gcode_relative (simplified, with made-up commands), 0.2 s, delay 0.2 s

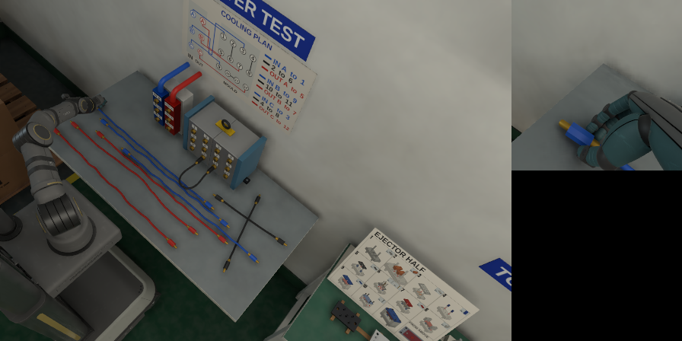R 510 457 14, 8 32 -95, 100 -1 8, 17, tips 13 24 104, 18 53 105, 3 54 105. Base. Camera -60 -570 1392, 50 19 -84, 61 -77 19

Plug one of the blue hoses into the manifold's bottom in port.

G91 G1 X0.0 Y0.0 Z0.0 A0.0 B0.0 C0.0 S14.1
M100 (index) 0.0 4.5 -0.8
M100 (middle) 0.0 -2.8 0.1
